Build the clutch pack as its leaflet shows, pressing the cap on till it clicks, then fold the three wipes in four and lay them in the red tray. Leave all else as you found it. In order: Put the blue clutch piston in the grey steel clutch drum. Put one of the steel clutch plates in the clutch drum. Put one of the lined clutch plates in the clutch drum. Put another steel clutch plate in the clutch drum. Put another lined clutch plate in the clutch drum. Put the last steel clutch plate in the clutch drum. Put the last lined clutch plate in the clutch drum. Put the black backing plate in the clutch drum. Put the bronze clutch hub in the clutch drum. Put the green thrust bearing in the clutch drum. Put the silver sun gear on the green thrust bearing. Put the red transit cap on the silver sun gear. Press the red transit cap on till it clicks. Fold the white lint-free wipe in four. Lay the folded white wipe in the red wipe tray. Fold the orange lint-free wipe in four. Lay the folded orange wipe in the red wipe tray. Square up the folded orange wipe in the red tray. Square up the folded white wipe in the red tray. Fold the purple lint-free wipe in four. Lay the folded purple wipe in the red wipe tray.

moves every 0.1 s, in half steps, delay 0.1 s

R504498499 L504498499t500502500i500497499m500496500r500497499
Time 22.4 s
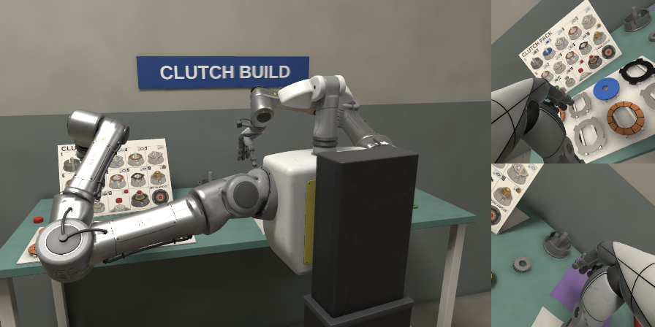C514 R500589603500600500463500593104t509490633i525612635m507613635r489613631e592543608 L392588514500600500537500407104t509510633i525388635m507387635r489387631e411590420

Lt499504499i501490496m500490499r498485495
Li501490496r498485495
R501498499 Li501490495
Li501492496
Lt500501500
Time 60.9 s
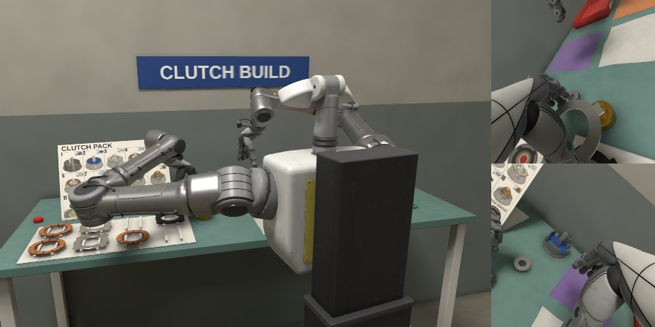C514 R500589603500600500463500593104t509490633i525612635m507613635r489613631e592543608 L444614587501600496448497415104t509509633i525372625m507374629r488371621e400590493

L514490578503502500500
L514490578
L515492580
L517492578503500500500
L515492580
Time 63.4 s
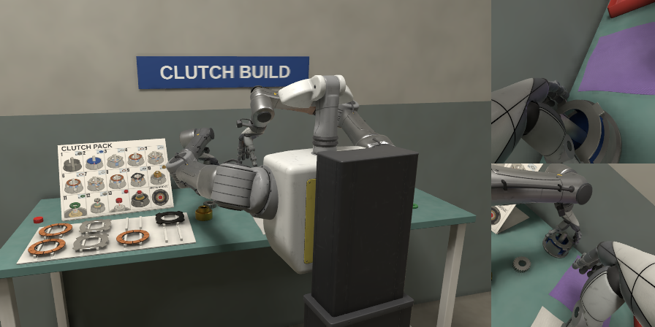C514 R500589603500600500463500593104t509490633i525612635m507613635r489613631e592543608 L459627663502600496446498416104t509509633i525372625m507374629r488371621e448586558

hold
hold
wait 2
L500496494
L502496493
L502496493
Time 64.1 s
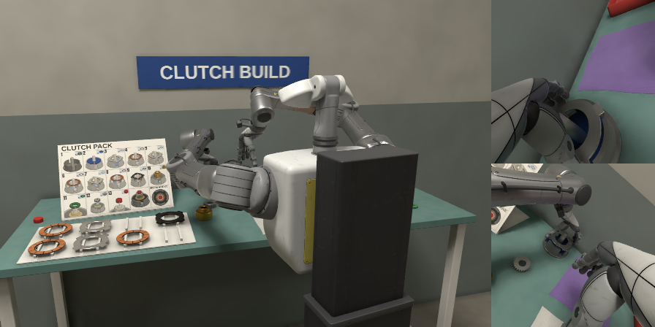C514 R500589603500600500463500593104t509490633i525612635m507613635r489613631e592543608 L459628663502600496446498416104t509509633i525372625m507374629r488371621e448586557

hold
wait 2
L502498496
hold
L502500496
L503502494
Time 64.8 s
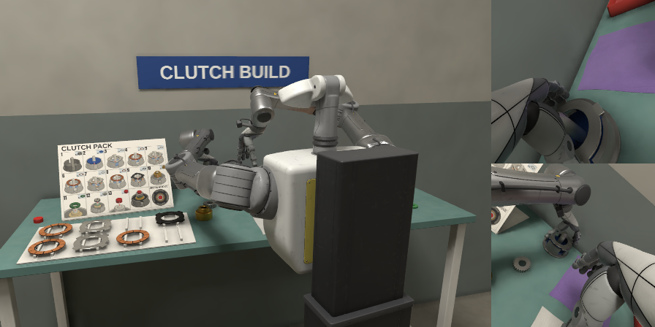C514 R500589603500600500463500593104t509490633i525612635m507613635r489613631e592543608 L459628662502600496446498416104t509509633i525372625m507374629r488371621e447586557

L503504494
L502504496
L502504496
L502504496
L502506496
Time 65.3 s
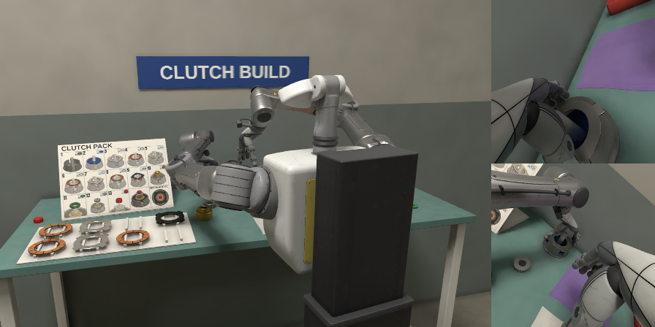C514 R500589603500600500463500593104t509490633i525612635m507613635r489613631e592543608 L459630662502600496446498416104t509509633i525372625m507374629r488371621e447587557

L502508496
L502510496
L503510494
L503508494
L502506496
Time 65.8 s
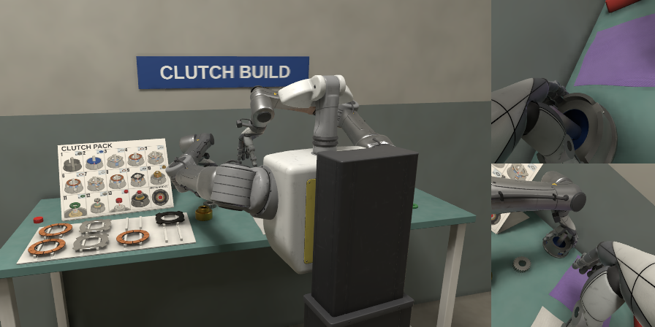C514 R500589603500600500463500593104t509490633i525612635m507613635r489613631e592543608 L459633662502600496446498416104t509509633i525372625m507374629r488371621e448589557

hold
hold
hold
L502498496t501492502m500509502
Lt500499500m500500501
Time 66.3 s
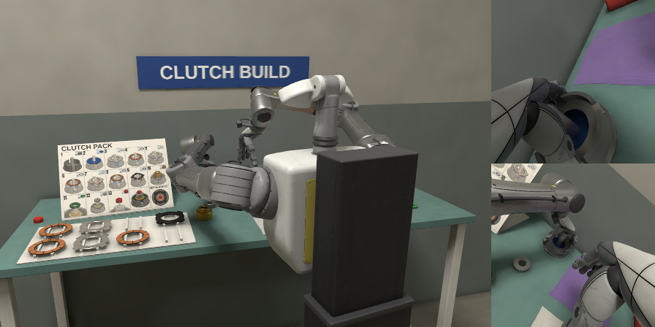C514 R500589603500600500463500593104t509490633i525612635m507613635r489613631e592543608 L459634662502600496446498416104t509509633i525372625m507374629r488371621e448589557

Lt500501500i500499500m500499500r500499499
Lt500501500i500499499m500499499
Lt500502499i500498498m500499498r500498499
Lt499506498i500497498m500497497r500497498
Lt499512495i500497498m500494495
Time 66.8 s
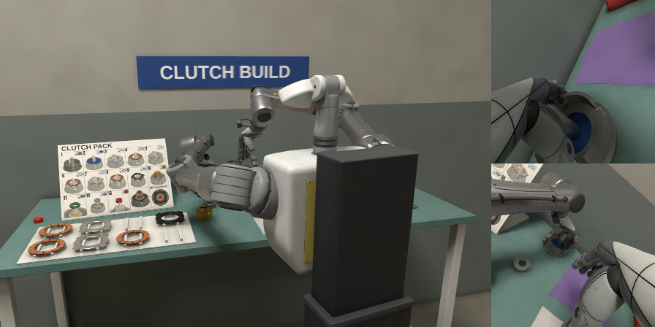C514 R500589603500600500463500593104t509490633i525612635m507613635r489613631e592543608 L459634662502600497446498416104t509511632i525371623m507372627r488370620e448589557

Lt498515494i500499499m500496496
Lt499512494
Lt499508496
Lt499505497
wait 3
L503492497t501495502i500503502m499505503r500504503
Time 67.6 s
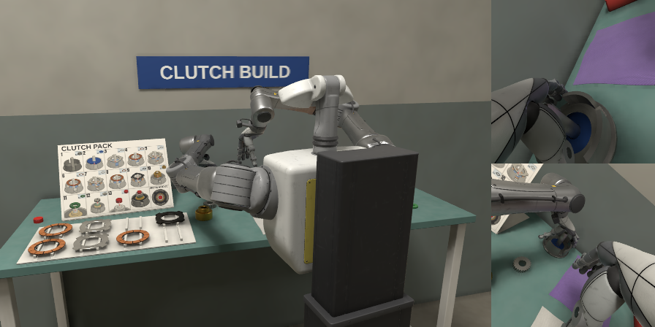C514 R500589603500600500463500593104t509490633i525612635m507613635r489613631e592543608 L459634662502600496446498416104t506531623i525369622m507368623r488368619e448589557

L506484500t501491503i500506505m499508505r500508506
L507468502t501489504i500509507m500511507r500511507
L507454502t501491504i500509507m500505504r500506504
L504436499t501495502i500505503m500505503r500505503
L503424494t500498500i500503502e505448509
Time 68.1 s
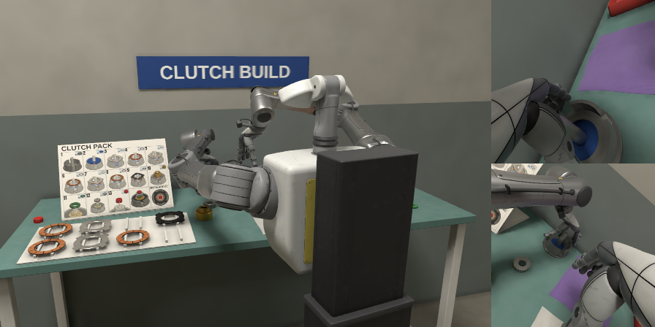C514 R500589603500600500463500593104t509490633i525612635m507613635r489613631e592543608 L460627664502600496446498416104t508518630i525379630m506378630r488378626e449586558

L500414489t499507497i500503501e497446503
L496414476t499496502i500508503m500504502e483462491
L491440447500498500500t500499500i501500500m500500501
L483474419501498501500t500499499i500498499
L477496403t500501499
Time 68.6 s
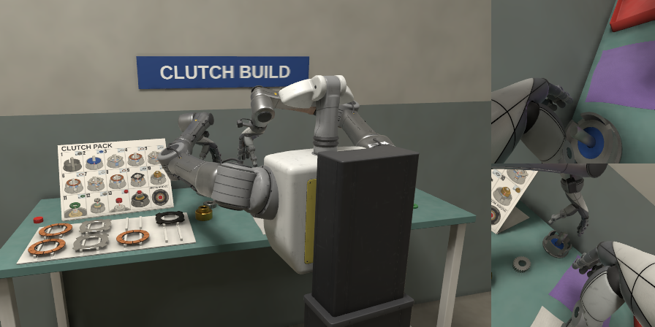C514 R500589603500600500463500593104t509490633i525612635m507613635r489613631e592543608 L458608657501600497447498415104t508517629i525383632m506381632r488380627e442578555

L477500400501498499500t500500501
L481500402t500499501
L481502405
L478502405499500499500t500499500
L477502406500498500500
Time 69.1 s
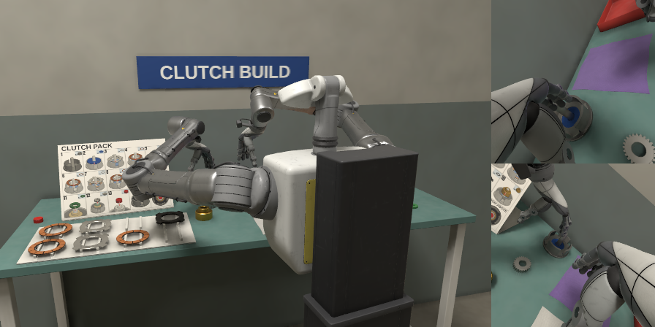C514 R500589603500600500463500593104t509490633i525612635m507613635r489613631e592543608 L452608629500600500448500415104t508517629i525381631m506380632r488380627e416588529

L474504406
L471504406
L468506409e459498417
L464506410497500500500
L462508411
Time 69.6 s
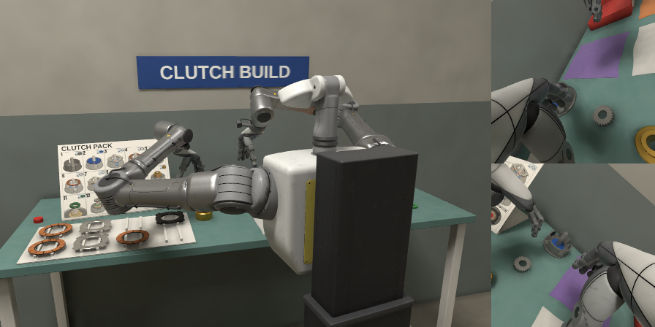C514 R500589603500600500463500593104t509490633i525612635m507613635r489613631e592543608 L443610605500600501449501414104t508517629i525381631m506380632r488380627e403589505

L461508413
L457508414
L457508414
L457508414
L457508414
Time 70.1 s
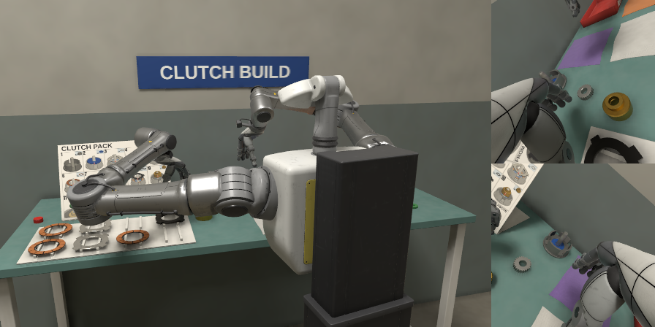C514 R500589603500600500463500593104t509490633i525612635m507613635r489613631e592543608 L433612584500600501449500414104t508517629i525381631m506380632r488380627e398587485

L457508414497502500500
L457508414
L455508413
L455510413497500500500
L455510413
